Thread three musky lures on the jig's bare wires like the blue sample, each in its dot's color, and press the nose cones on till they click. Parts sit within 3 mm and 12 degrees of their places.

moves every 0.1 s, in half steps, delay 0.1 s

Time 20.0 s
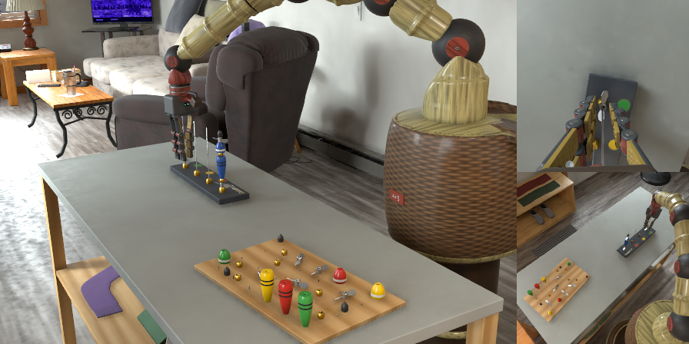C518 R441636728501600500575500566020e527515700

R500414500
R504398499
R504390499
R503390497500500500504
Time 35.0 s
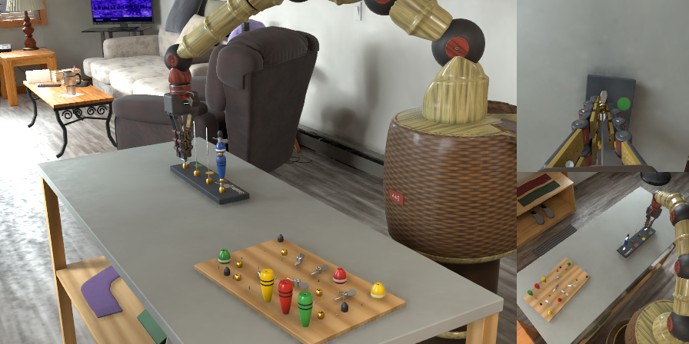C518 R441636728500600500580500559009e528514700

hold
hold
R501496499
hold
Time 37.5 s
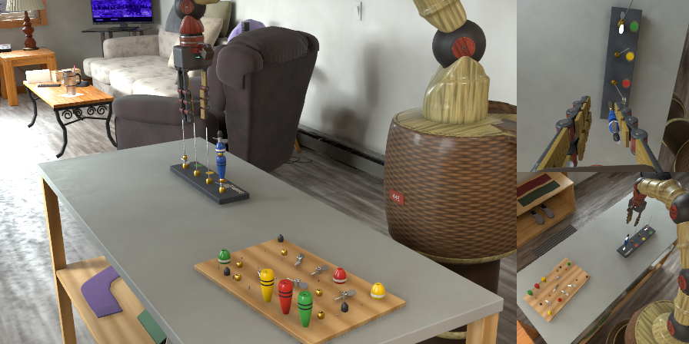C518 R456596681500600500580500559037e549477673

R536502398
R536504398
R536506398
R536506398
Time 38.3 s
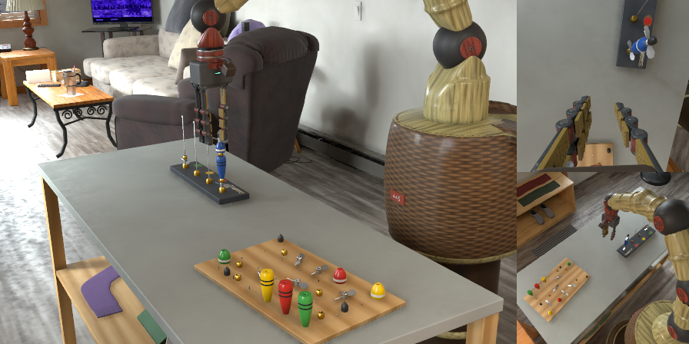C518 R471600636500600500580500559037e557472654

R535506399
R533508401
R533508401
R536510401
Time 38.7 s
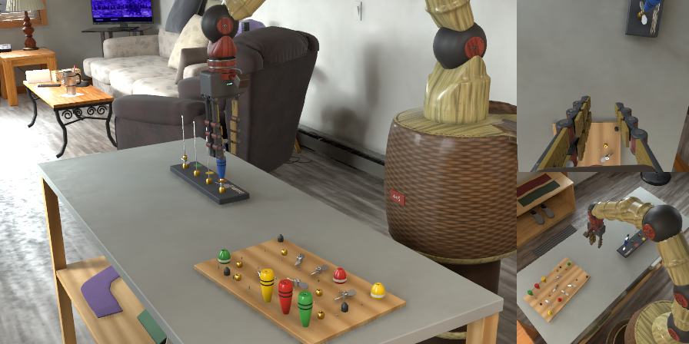C518 R478602614500600500580500559037e559473644

R536510401
R535510402
R535508402
R535510402
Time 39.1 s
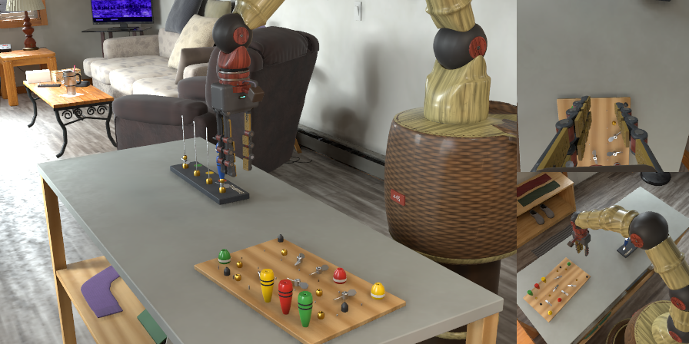C518 R486605592500600500581500559037e561475633

R535512402
R533510404
R533510404
R533512404
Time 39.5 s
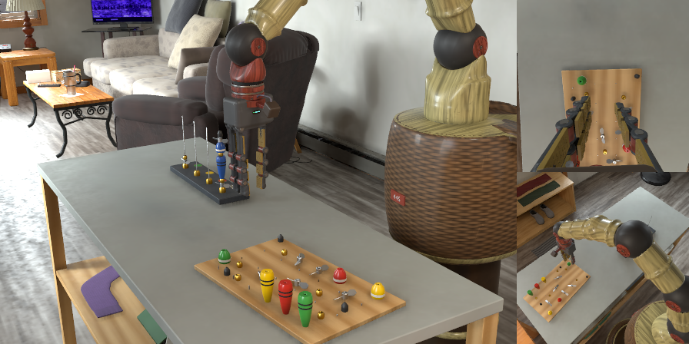C518 R493608570500600500580500559037e563479622

R536514404500500500500
R536514404
R533514404
R532516405
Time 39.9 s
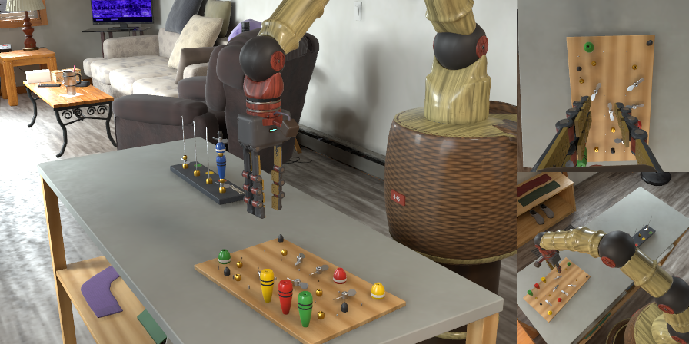C518 R500611548500600501581499559037e564486609

R533518404
R535520405
R533522406
R532526411
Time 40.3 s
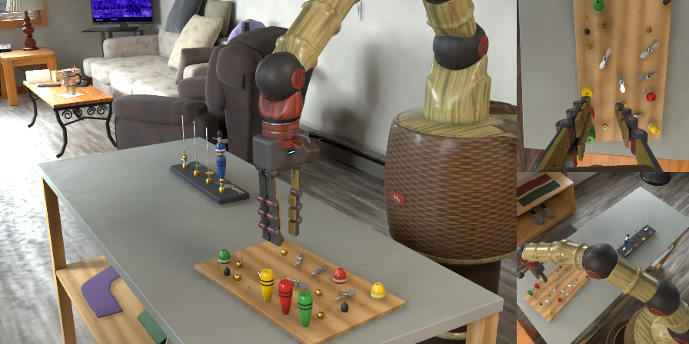C518 R507616526500600501580499559037e566495597

R529528416
R525530432
R518528450
R513524473
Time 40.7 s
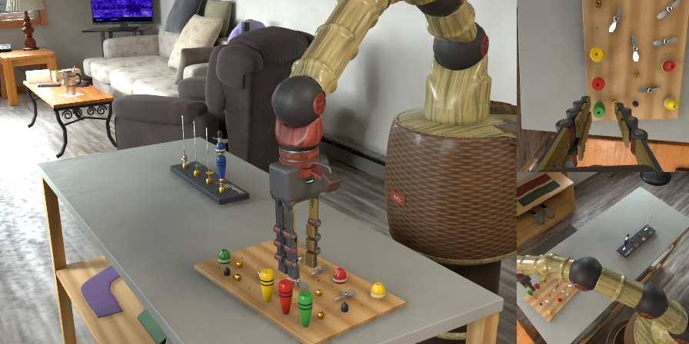C518 R513623508500600501581499559037e568508586

R507518490
R501508499
hold
Re494508492
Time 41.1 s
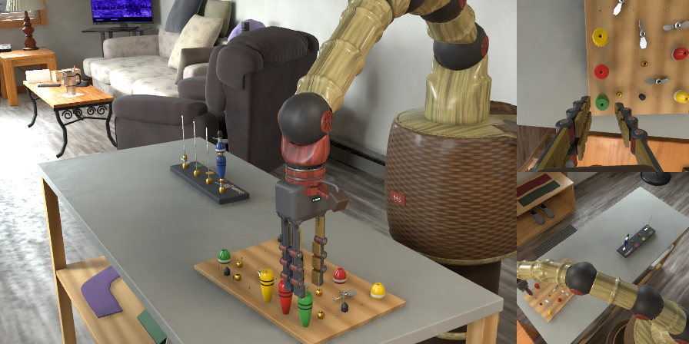C518 R515628503500600501580500559037e568513583

R503496503
hold
R501498504
R501508504
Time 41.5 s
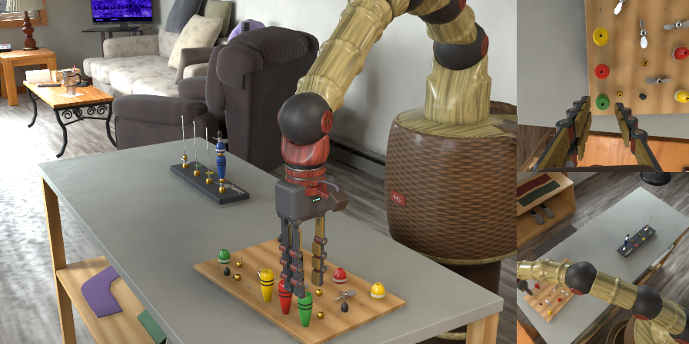C518 R515628503500600500580500559037e568512583

R501522504
R501530504
R501530504
R501524504
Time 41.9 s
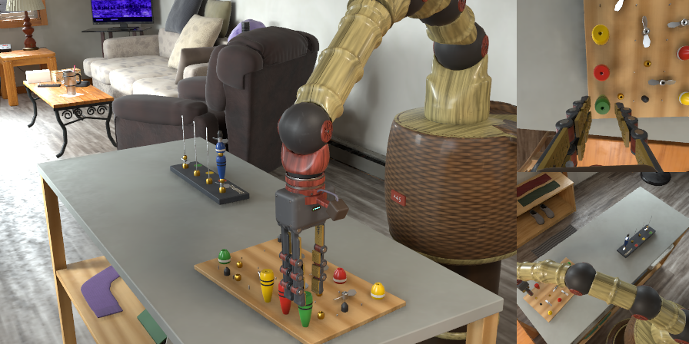C518 R515632503500600500580500559037e567515582

R501516504
R501504504
R501498504
hold
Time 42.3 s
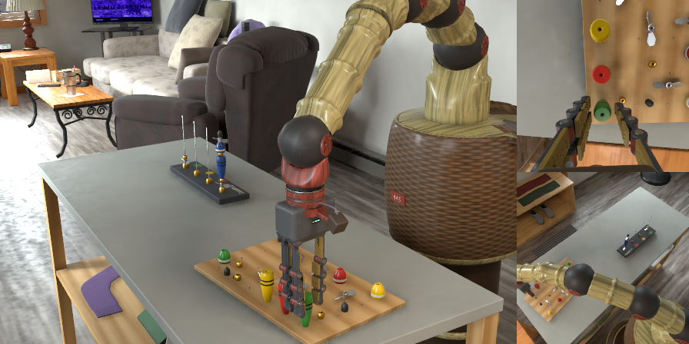C518 R515637504500600500580500559037e567518581

R500496503500500500462
hold
R503496503
hold
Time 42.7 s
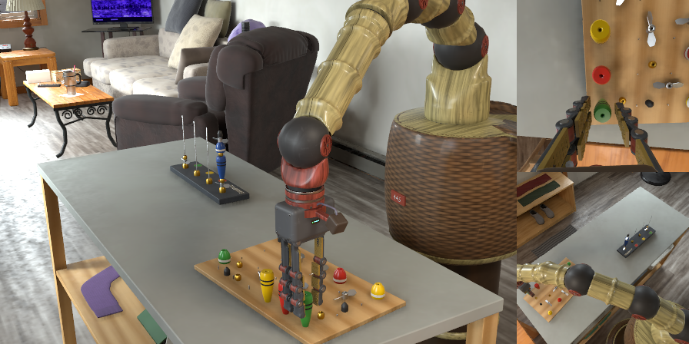C518 R515637504500600501580500559037e566518581

hold
hold
hold
hold
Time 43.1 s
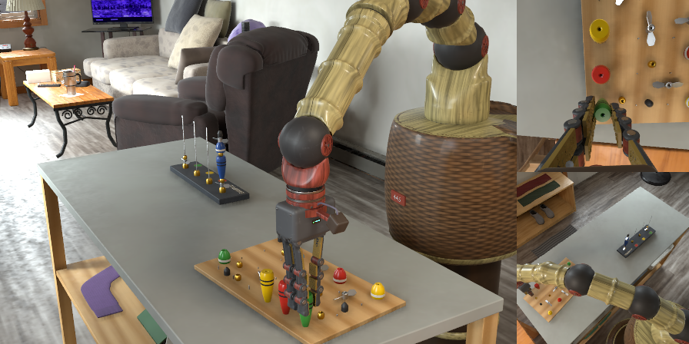C518 R515637504500600500580500559023e567518581

hold
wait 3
R500494506
R499494507
hold
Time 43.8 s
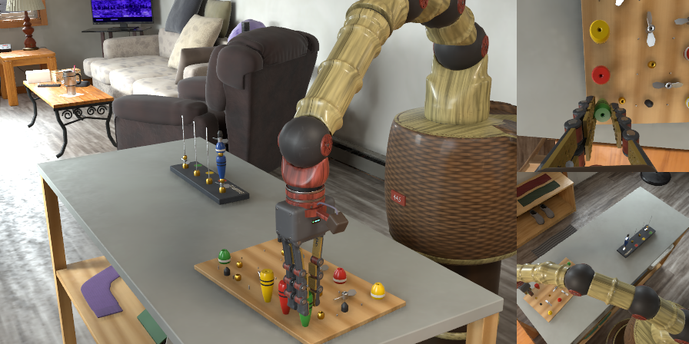C518 R515637504500600500580500559022e567518581

hold
R501472504
R501446507
R499418513
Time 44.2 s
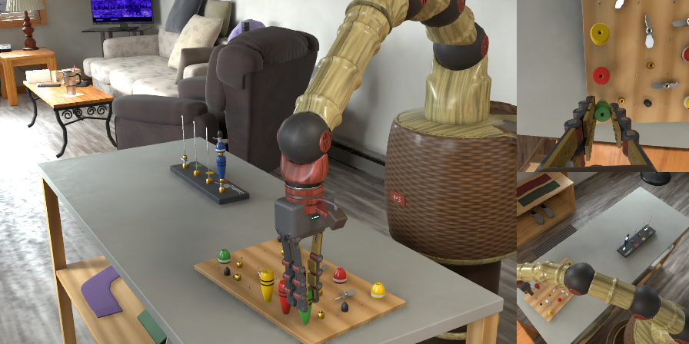C518 R515634504500600500580500559022e567516582

R496406524
R489402540
R482410558
R476420572
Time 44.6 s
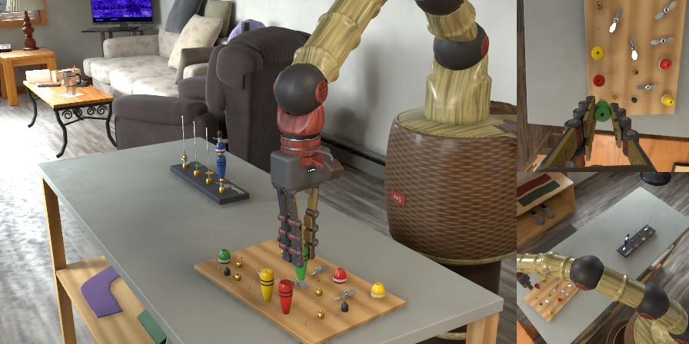C518 R513615510499600500581501559022e568503588

R474430584
R472444591
R471452595
R468458598
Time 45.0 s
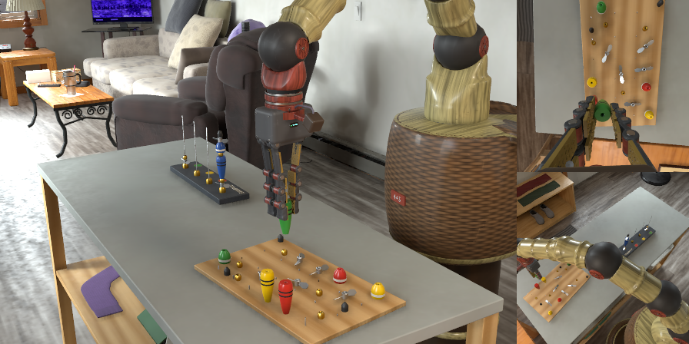C518 R507601528500600500580500559022e569488600

R468464601
R468470603
R468472603
R468476603
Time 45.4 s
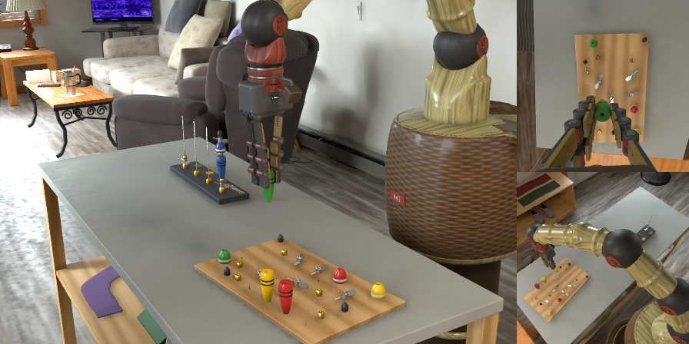C518 R500594550500600500580500559022e568478613

R468478603
R467482605
R467482605
R467486605
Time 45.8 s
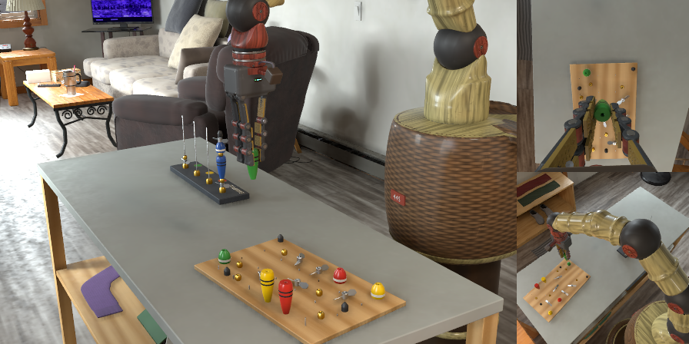C518 R492591572500600500580500559022e568472625

R467488605
R467490605
R467490605500500500500
R467490605
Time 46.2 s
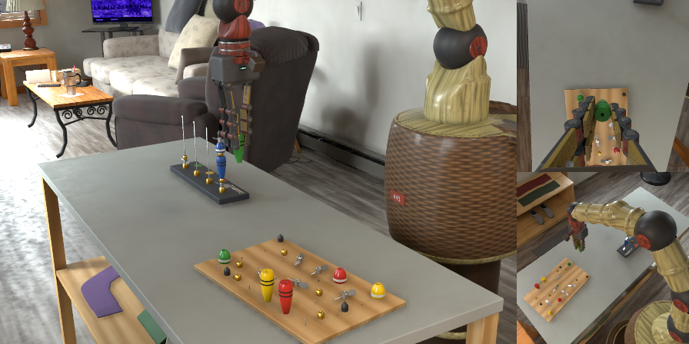C518 R485589594500600500580500559022e566469636

R467492605
R467496605
R467496605
R467496605
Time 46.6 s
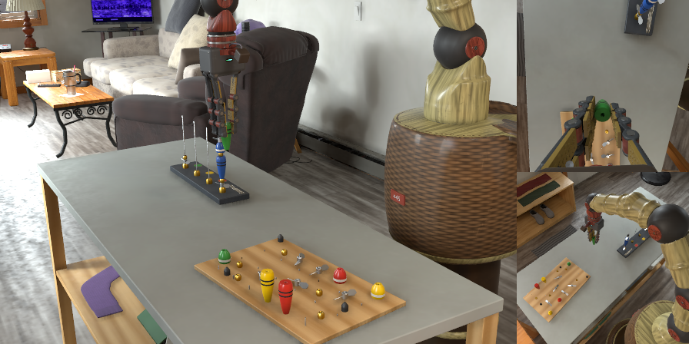C518 R477588616500600499580500559022e564467646

R467494605
R468494603
R468496603
R468498603
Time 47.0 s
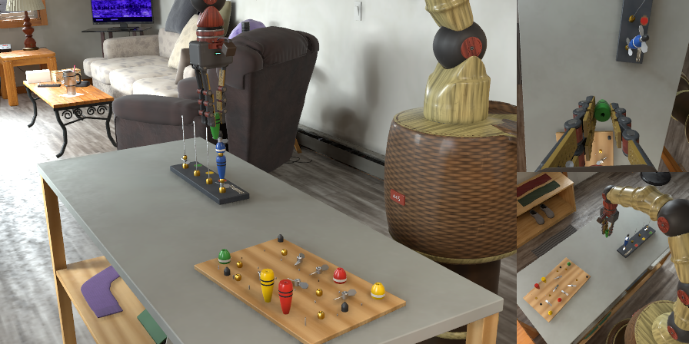C518 R470588639500600499580500559022e561468655

R468498603
R468496603
R468496603
R468498603
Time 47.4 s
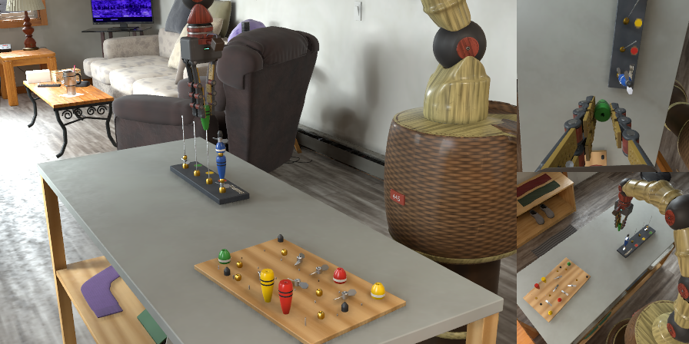C518 R462588661500600499580500559022e556470664

R470498602
R471498601
R468496601
R468498601
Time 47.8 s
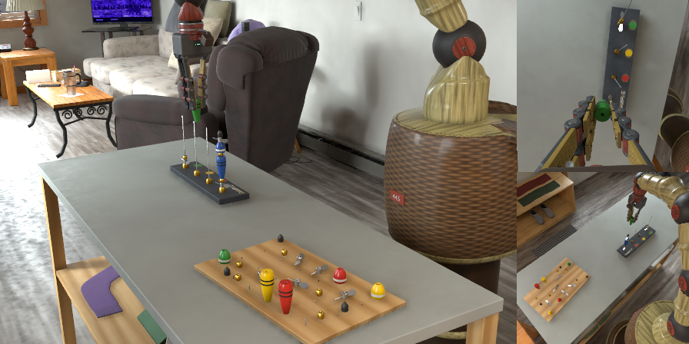C518 R455588684500600499580500559022e551474674

R468498601
R470498599
R470500599
R472502596
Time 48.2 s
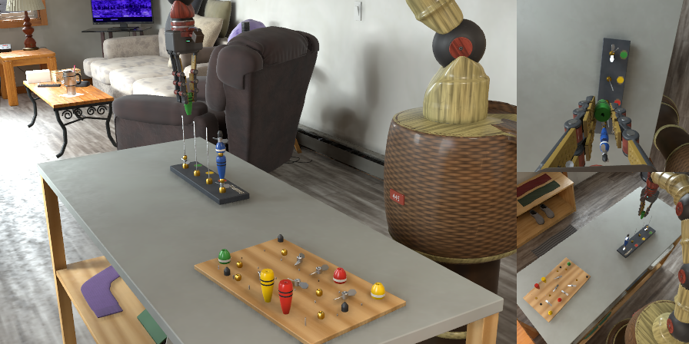C518 R447588706501600499580500559022e544481684

R474502592
R476502578
R482502561
R489504540
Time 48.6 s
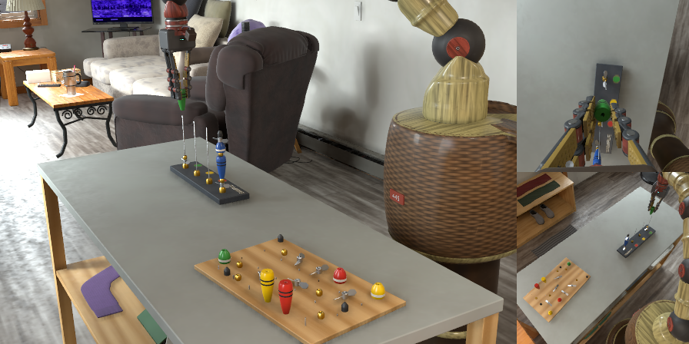C518 R441590725501600499580500559022e538491694

R496504524
R501502510
hold
hold
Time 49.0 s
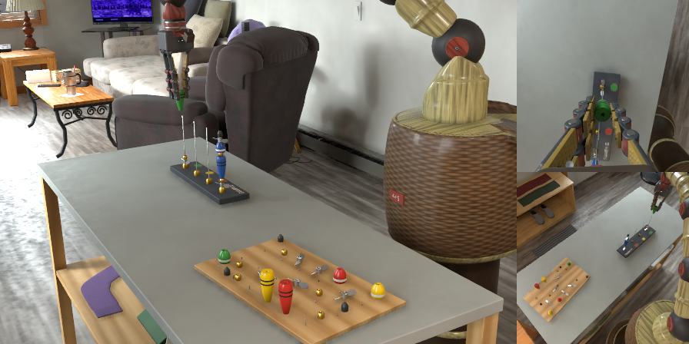C518 R440591730500600500580500559022e536494697

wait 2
R503496497
R503496494
hold
R504496496
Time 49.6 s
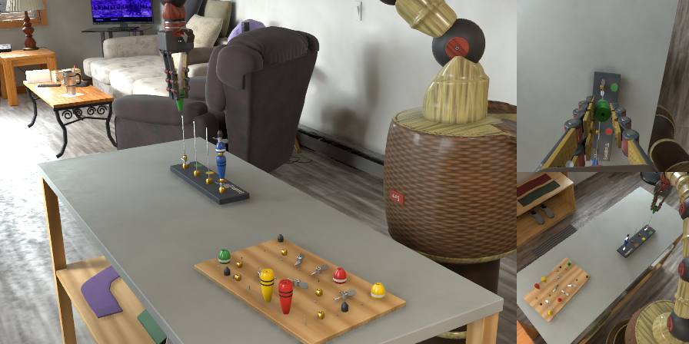C518 R440591730500600500580500559022e536494697

hold
hold
R504498499
R506500497503500503500
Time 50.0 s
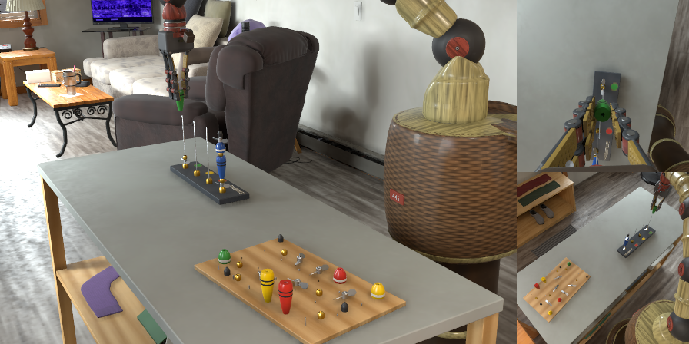C518 R440591729500600500580500559022e536494697

R508502494506500506500
R511502491507500504500
R508500491507500504500
R507504493504500504500
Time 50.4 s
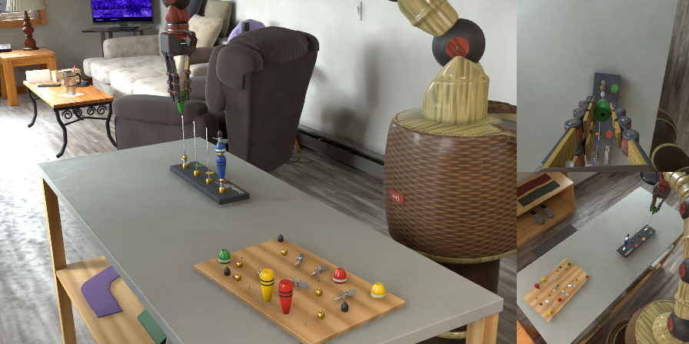C518 R441592728497600504580500559022e538491695

R506506497
R506508500
R503506500
R504508499
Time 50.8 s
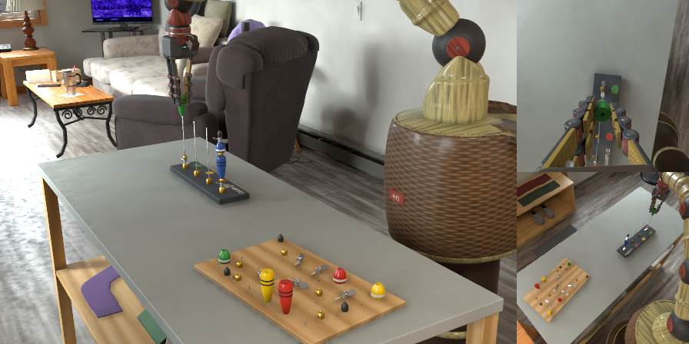C518 R441595728496600505580500559022e539490694

hold
hold
hold
hold
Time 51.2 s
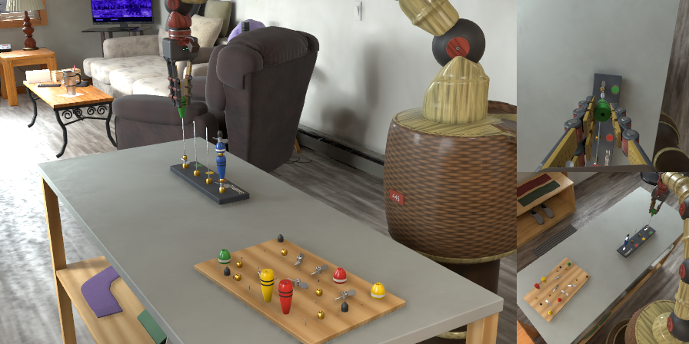C518 R441596728496600505580500559022e539491694

R501516499
R501538499
R504556499
R503560500
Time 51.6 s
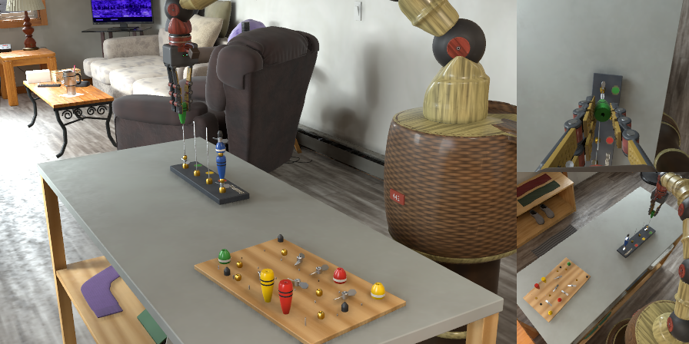C518 R441602728496600505580500559022e537493695

R504562499
R504562499
R504558499
R504550499
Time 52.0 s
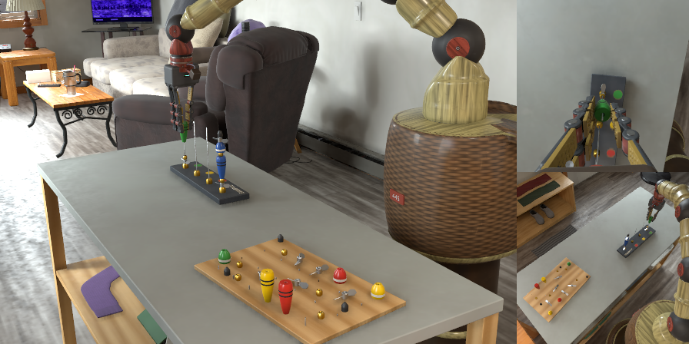C518 R441616728496600505580500559022e534499696

R504538499
R504526499501500501512
R504512499
hold
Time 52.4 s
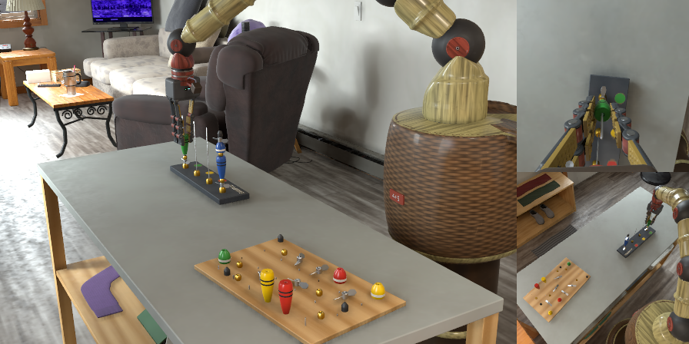C518 R441625728496600506580500559022e532504696

hold
hold
hold
hold
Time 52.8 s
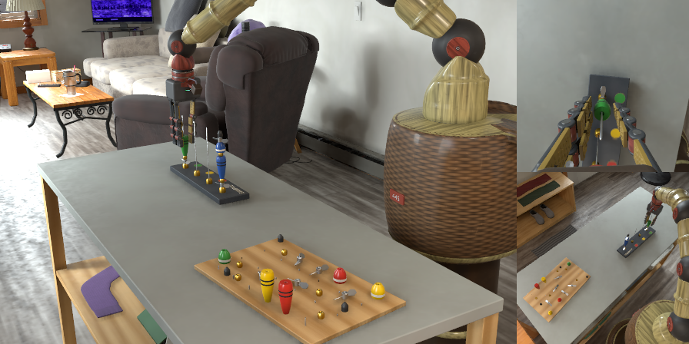C518 R441625728496600506580500559034e532504696

hold
R501474499
R501448499
R501418499
R504406499500500500490
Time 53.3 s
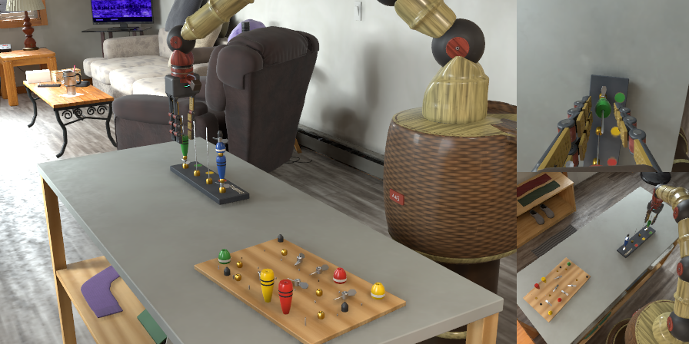C518 R441620728496600506580500559034e533502696

R504406496
R507418487499498499500
R512440459
R521460431
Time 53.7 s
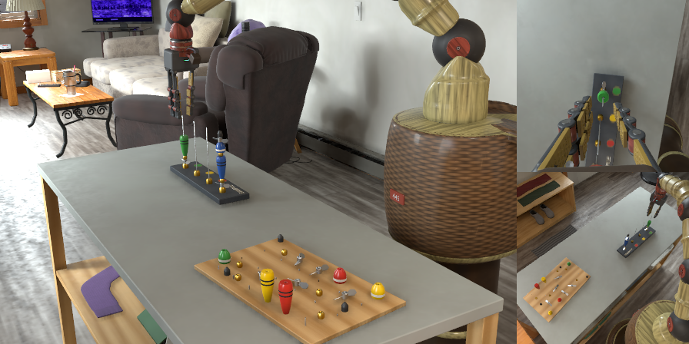C518 R442601726495600505580501560031e538492694

R526476408499498499500
R529488399
R530496398499498499500
R530502398499496499500
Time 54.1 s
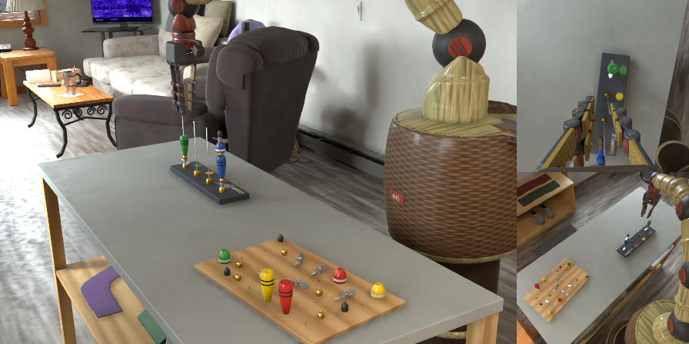C518 R446596708496600505579500561024e543484685

R529504399
R528506398499498499500
R529510397499498499500
R532510397499496499500
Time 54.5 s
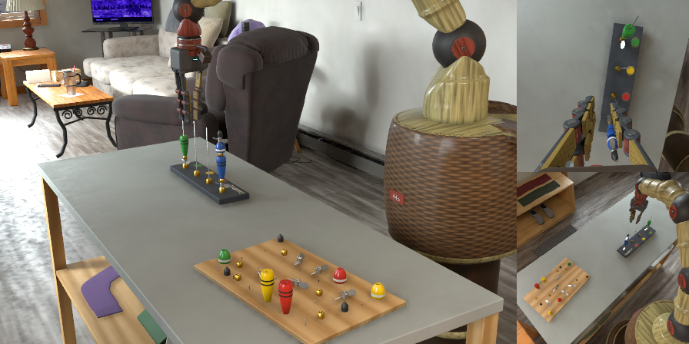C518 R452598687496600505578500562024e547479675

R530512398
R530512398496498499500
R530514398496498499500
R529512399
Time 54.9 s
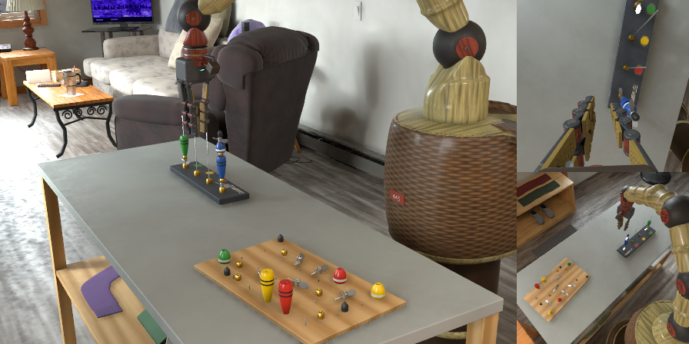C518 R458602664497600504577500564024e549477665

R530516398499496499500
R528516398
R529516399
R530518401497498500500
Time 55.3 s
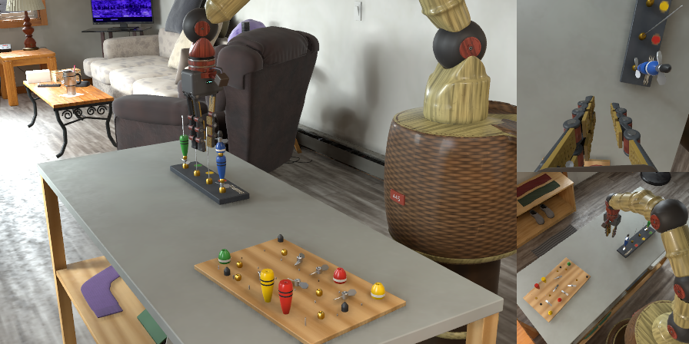C518 R464605642498600503575500566024e551477655

R530518401496496499500
R529520402
R528520401499498499500
R528522401499498499500
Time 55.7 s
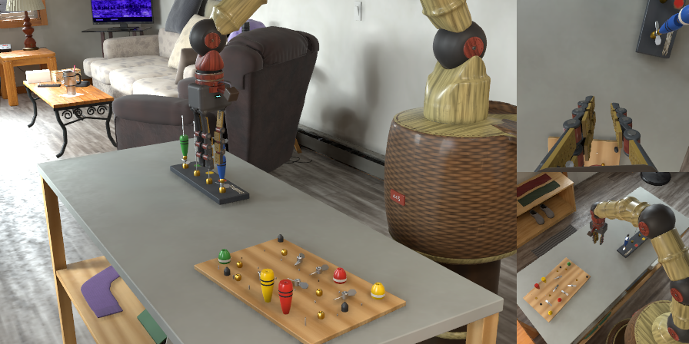C518 R470610620498600502574500567024e552479645

R528522401497496500500
R529524402
R529526405497498500500
R528528406496498499500
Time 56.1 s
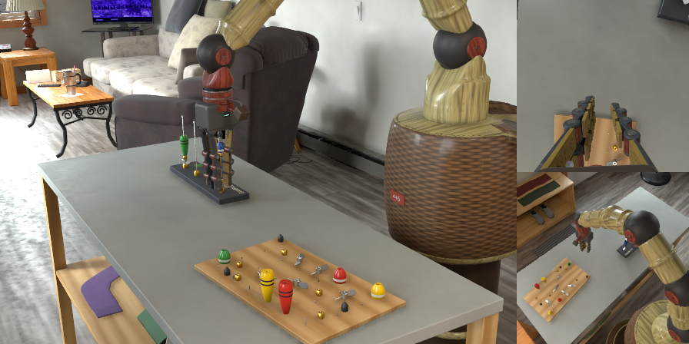C518 R476616598499600502573500569024e552483633

R526532408496498499500
R525536409497498500500
R525540415497498500500
R525544423497496500500
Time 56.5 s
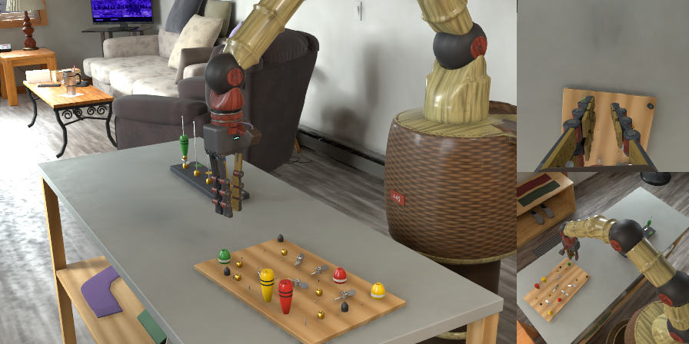C518 R481623577499600501572500570024e552490622

R518544442
R512542462
R507532482
R503522494
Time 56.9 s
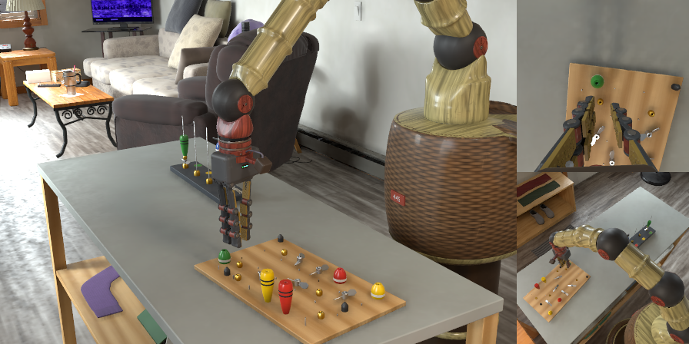C518 R485634563500600501571500571024e551499613

R501510501
hold
hold
hold
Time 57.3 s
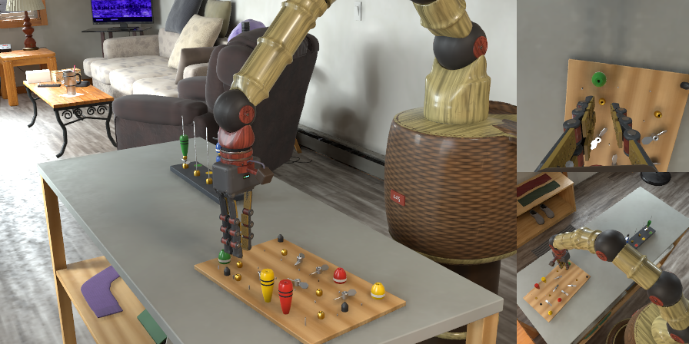C518 R485637562499600500571500571024e550501612

R501496501
R500496503
R500496506
hold
hold
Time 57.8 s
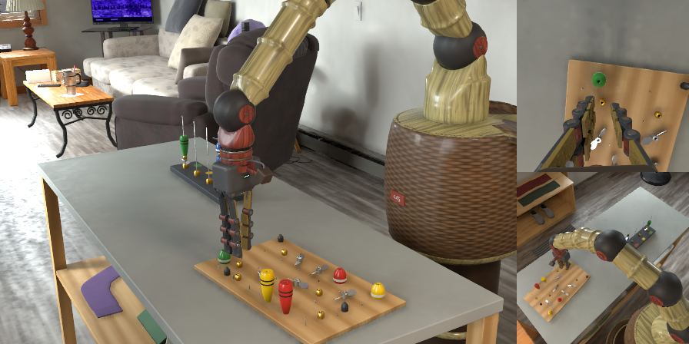C518 R485637563499600500571500571024e550501612

Re486506489
hold
R501506501500500500497
R501526501
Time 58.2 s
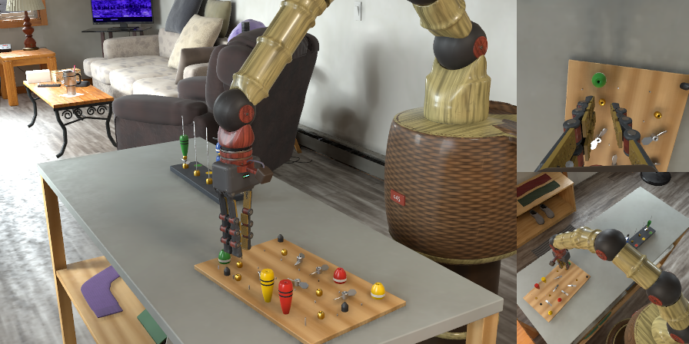C518 R485637563499600500571500571024e550500611

R501538501
R500534503
R500520503
R501506504
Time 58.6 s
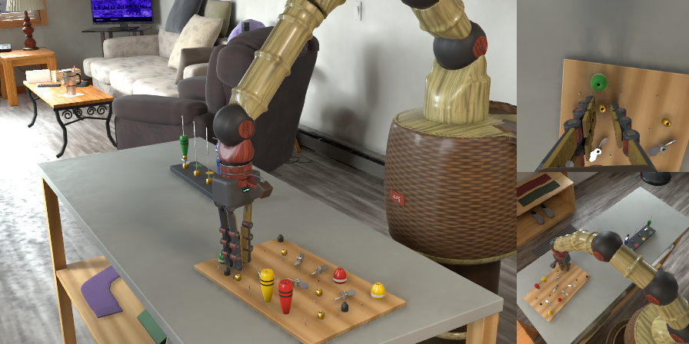C518 R485645562500600500571500571021e548505610

hold
hold
R501496501500500500479
hold
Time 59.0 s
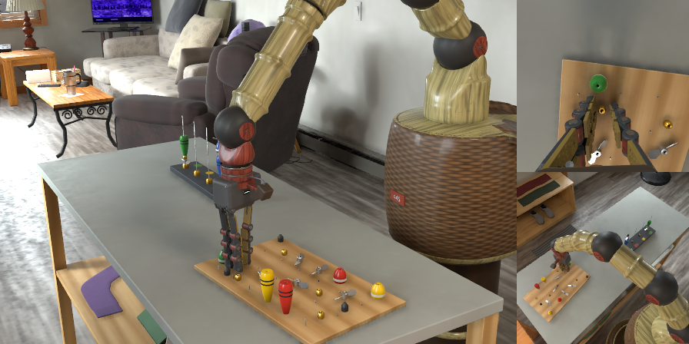C518 R485645563499600500571500571020e548506610

hold
hold
hold
hold
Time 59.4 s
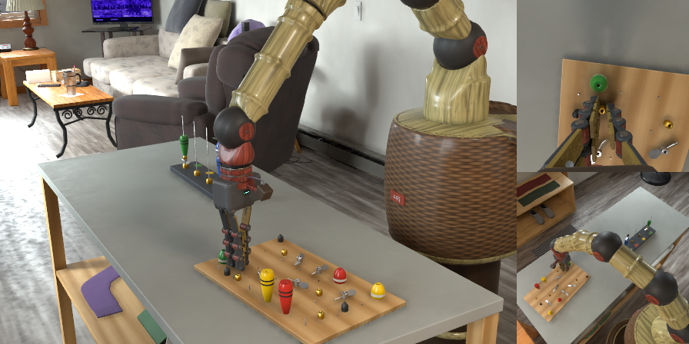C518 R485646562500600500571500571010e548506610

hold
hold
R503474503
R501448504
